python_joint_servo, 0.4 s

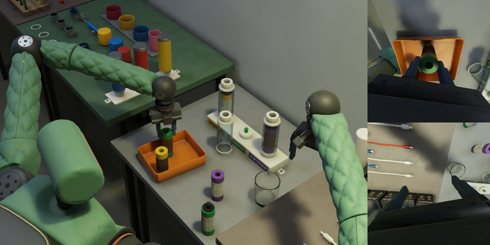R joints 154 69 -129 114 -63 102 -140, 591 -453 233, 0 0 -100, 0 100 0, 110. L joints 117 43 -111 119 -75 78 121, 650 127 15, 0 0 -100, 76 -65 0, 44. Torso joints 507. Camera -467 -785 1292, 61 45 -65, 58 -81 -2
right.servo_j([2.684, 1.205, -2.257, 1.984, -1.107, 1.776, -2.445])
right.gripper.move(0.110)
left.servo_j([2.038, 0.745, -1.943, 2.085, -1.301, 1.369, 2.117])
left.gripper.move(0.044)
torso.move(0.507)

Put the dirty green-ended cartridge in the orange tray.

left.servo_j([2.038, 0.743, -1.943, 2.084, -1.301, 1.369, 2.117])
left.gripper.move(0.057)
